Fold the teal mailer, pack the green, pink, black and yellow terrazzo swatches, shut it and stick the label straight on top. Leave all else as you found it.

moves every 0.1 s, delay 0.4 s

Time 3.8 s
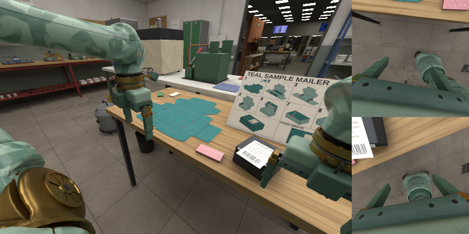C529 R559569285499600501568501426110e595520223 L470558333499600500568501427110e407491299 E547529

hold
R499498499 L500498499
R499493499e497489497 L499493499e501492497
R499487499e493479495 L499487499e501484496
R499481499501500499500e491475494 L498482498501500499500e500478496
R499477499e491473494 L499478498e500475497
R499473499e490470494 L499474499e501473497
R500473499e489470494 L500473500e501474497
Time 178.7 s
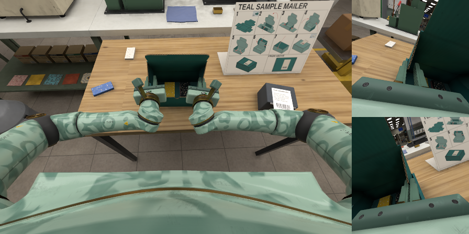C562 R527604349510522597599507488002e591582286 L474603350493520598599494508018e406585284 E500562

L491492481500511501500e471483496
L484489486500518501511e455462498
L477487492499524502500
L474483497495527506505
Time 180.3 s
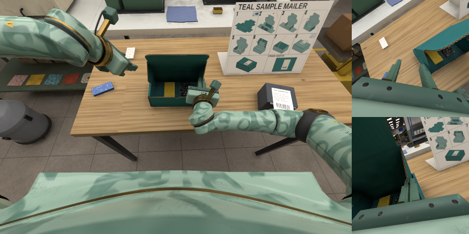C562 R527604349510521597599507488002e591582286 L458578345516577561568536437048e383520287 E500562

L546496512487525510500
L542497509489521508500
L535500503493514505500
L528501499497507502500
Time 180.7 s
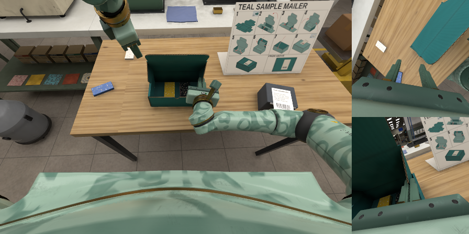C562 R527604349510521597599507488002e591582286 L468570351503592538533535413048e403508298 E500562

L518501497
L510501497
hold
L501500499500500500500
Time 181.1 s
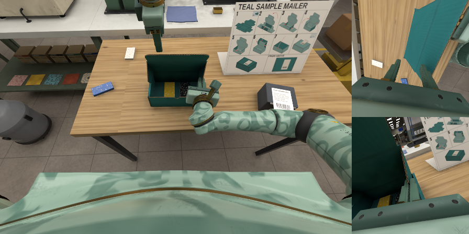C562 R526604349510521597599507488002e591582286 L486569355500598521501521402051e424510306 E500562

hold
hold
L499502497
L499505494
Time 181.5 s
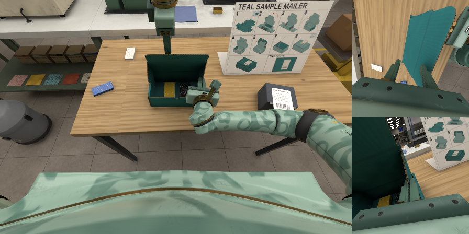C562 R527604349510521597599507488002e591582286 L492570354500598521499521402051e429510307 E500562

L499510490
L500514487499500500500
L500520487497500500500
L500525489494501500504
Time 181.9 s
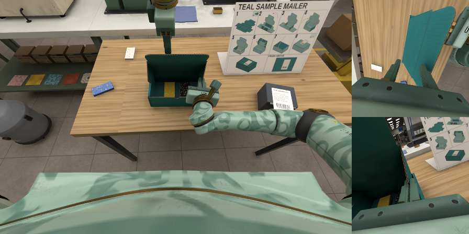C562 R527604349510521597599507488002e591582286 L492570354500598521499521402051e429510307 E500562

L499528492491500500500
L499528496489500500515
L500527499486500501500
L500525502485501501497
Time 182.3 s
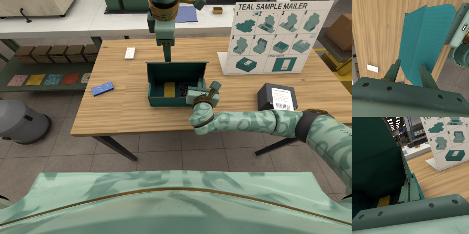C562 R527604349510520597599507488002e591582286 L492575349500598519499519402051e427512307 E500562

L500522505492501500500
L500517507502500499494e503508502
L500511506508499500500
R500498500500500500516 L499508503509500500500
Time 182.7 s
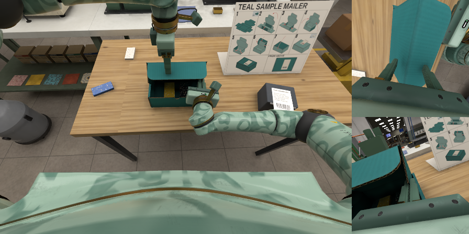C562 R526604349510521597599507488002e591582286 L492586347500600502499502400066e430520309 E500562

L499505502
L499502501502500500500
R499501499
hold
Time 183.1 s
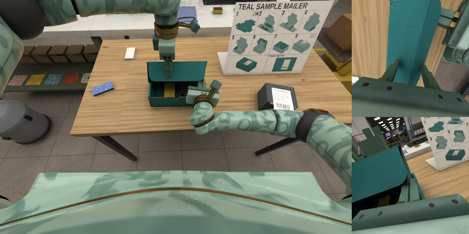C562 R527604349510521597599507488002e591582286 L492592350500600499499499400057e433524310 E500562

hold
R500500499
R500499496
R500498491500500499500
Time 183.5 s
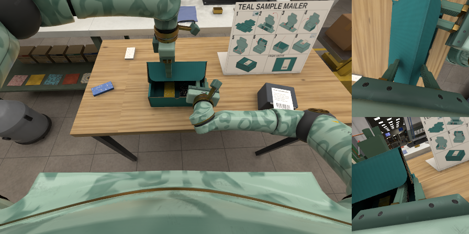C562 R527604349510521597599507488018e591582286 L492593350500600504499504400057e431524310 E500562

R499496484501499499500
R500494479501497499503 L499501501502500500496
R506493479500491499500e523488495 L499503501505500500500
R513491482500485498507e539469497 L499504501508500500492
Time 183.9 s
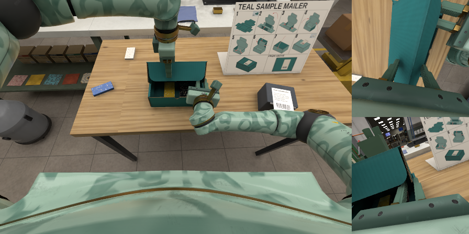C562 R527604348510522597599507488018e591582286 L492593350500600504499504400057e431524310 E500562

R521489489500477498500e554448494 L499506501513500501500
R525489494499473496503e561435485 L499509500518500501497
R522489496497474489500e549437482 L499511497519500500500
R516490499496478481500 L499512494518500500500
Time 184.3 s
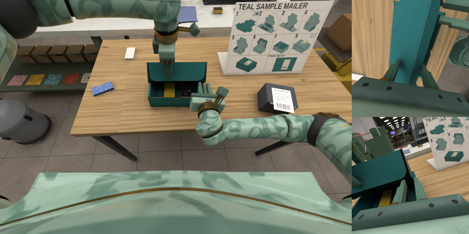C562 R527601340504521598600505495021e596582283 L492594350500600507499507400053e431523310 E500562

R509491502495483474500 L498513493516500500500
R506491504495487470500 L498513492515500500500
R505492504495488469500e499463509 L498513491513500500500
R505492504495488468503e493459514 L498513490512500501500
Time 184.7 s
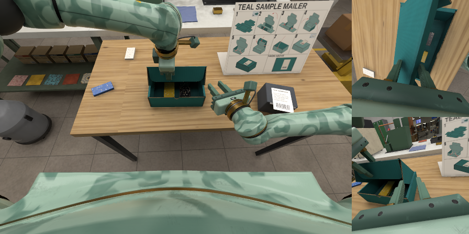C562 R536597337472524593595498530031e618558278 L492597350500596530499530404043e427522310 E500562

R505491504495488467500e490461515 L499511489510500501500
R506491504495489467500e488469514 L499510488507500500500
R506491504495489467500e486470515 L499508489504500500500
R507490504495489468500 L500506493503500500500
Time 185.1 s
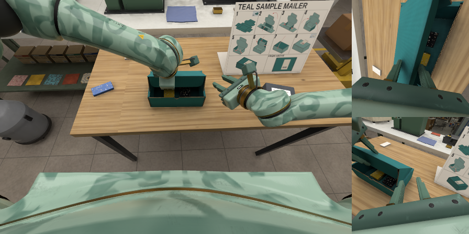C562 R540593338466544583578464551031e623541278 L492602346501586551499551414044e426522309 E500562

R507490505496489469500e481473516 L500504496
R506490505496490471500e480477514
R505492503497493477500
R504495501498496485500
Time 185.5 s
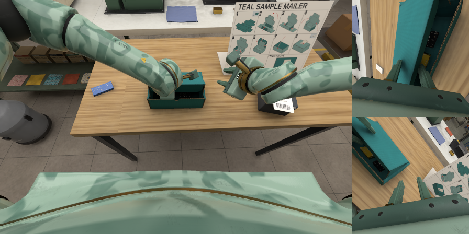C562 R542589339481566573538437567034e618526284 L492606342501579561499561421044e428525310 E500562

R502497501499498493500
hold
hold
L500500494494501500504
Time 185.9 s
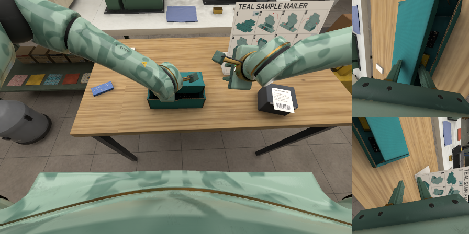C562 R545585341498574567503433574034e610516289 L492606341501578562499562422044e429525310 E500562

L500500490487501500514
L499501487478500501500
L499502485471500501505
L500504486469500500500
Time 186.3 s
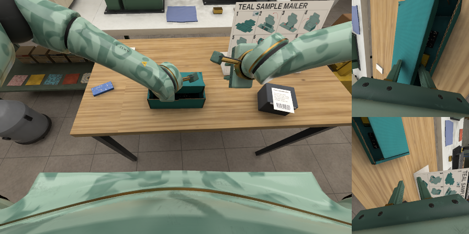C562 R545585341500574567500433574034e609514290 L492606341501579561499561421044e429525310 E500562

L501506488470500500500
L501509492477500499500
L501512495485500499500
L500512497493500500500
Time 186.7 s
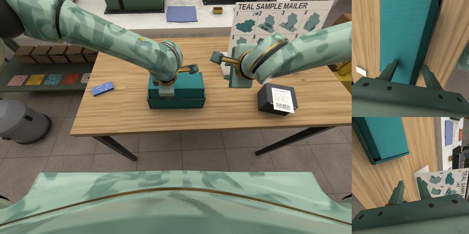C562 R545585341500574567500433574034e609514290 L491607336500593536498536407064e426523310 E500562

L500511498497500501500
L500508498
L500505499500500500500
L500503499
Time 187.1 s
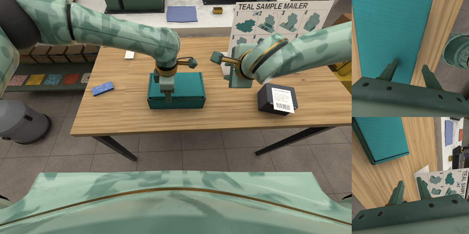C562 R545585341500574567500433574034e609514290 L491611333501600501499501400064e427528310 E500562

hold
hold
L500502499
L500503499
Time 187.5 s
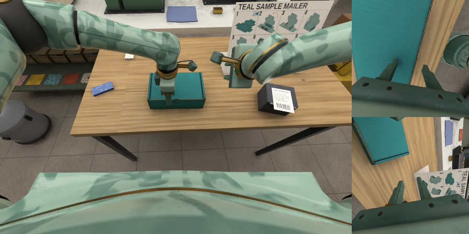C562 R545585341500574567500433574034e609514290 L492614333500600500499500400064e428531310 E500562

L500504499
hold
L500505499
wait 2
L500500499
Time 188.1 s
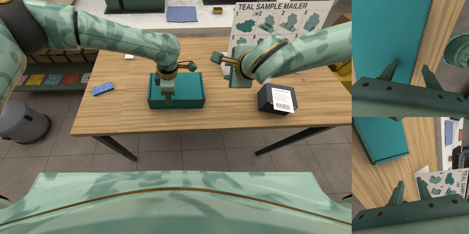C562 R545585341500574567500433574034e609514290 L492614333500600501499501400064e428531311 E500562

L498494499499500500495
L493485498
L484479497499498500483
L469480496499496500500
L456482496500494500481
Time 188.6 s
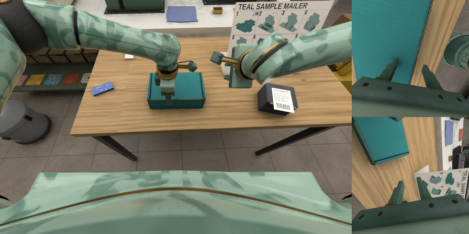C562 R545585341500574567500433574034e609514290 L491614333500600501499501400064e428531310 E500562

L448485495500493500500
L445486494499493500485
L446487494499493501500
L450488495500493501493
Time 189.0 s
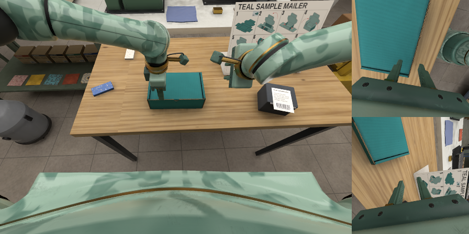C562 R545585341500574567500433574034e609514290 L482606332500600500503500400028e420526309 E500562

L462491496500495501500
L475495497500497501500
L488498499
L496499500
